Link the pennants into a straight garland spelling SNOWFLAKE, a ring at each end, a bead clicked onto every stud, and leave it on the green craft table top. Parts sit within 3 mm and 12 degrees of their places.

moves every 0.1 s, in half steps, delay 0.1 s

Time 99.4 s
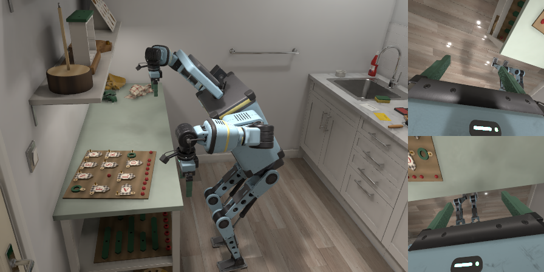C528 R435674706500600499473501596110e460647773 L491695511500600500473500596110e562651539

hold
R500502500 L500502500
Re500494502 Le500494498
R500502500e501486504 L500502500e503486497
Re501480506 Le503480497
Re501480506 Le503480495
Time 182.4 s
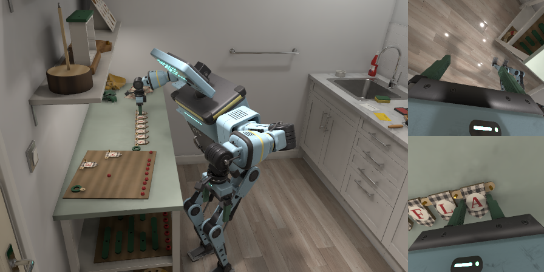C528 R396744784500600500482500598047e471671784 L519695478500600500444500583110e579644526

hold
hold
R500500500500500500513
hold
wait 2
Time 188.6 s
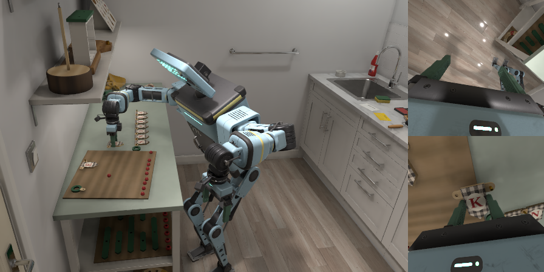C528 R386731656499600499493501600047e400685728 L519695478500600500444500583110e579644526

R511500628502496499500
R509500626502496499500
R509500627
R509498627500498500500
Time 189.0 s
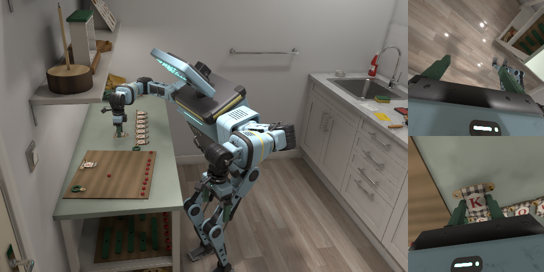C528 R387730683500600500491500600047e412681752 L519695478500600500444500583110e579644526

R509500627500496500500
R509500627
R511500628502498499500e595480559
R511498628502496499500e595480549
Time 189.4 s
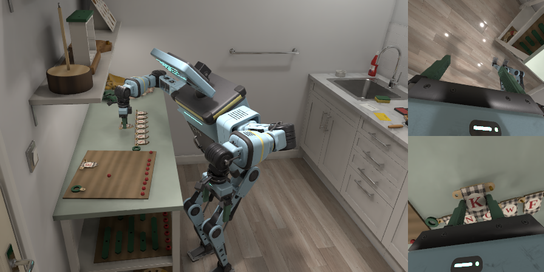C528 R388731711500600500489500599047e432675771 L519695478500600500444500583110e579644526

R509498626e588478537
R509500626500498500500e585482530
R509500627500498500500
R509500627500496500500
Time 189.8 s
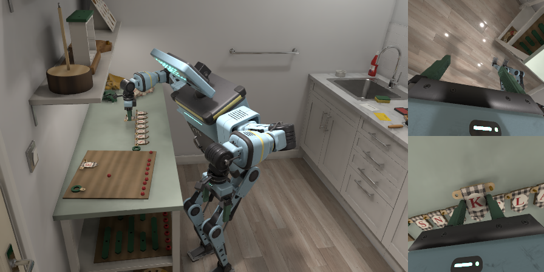C528 R390731738500600499487501599047e452671780 L519694478500600500444500583110e579644527

R509500627
R509500627502498500500e550494508
R509500626502496499500e540500505
R509498626e526504504
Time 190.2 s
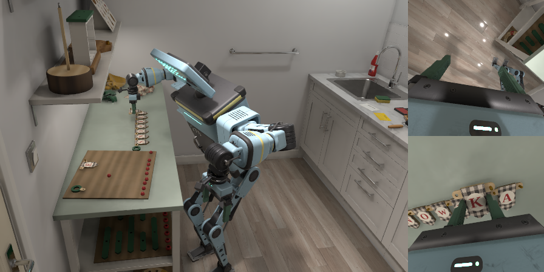C528 R391731765500600499485501599047e465668783 L519695478500600500444500583110e579645526

R509498627
R509500627500498500500
R509512611502496500500
R506528586
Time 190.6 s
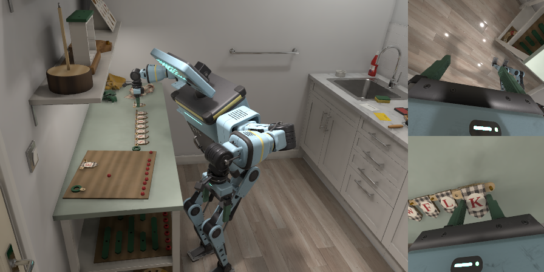C528 R392731792501600499483501599047e468669784 L519695478500600500444500583110e579644526

R504538554502498500500
R501536523
R499526504
R499512498
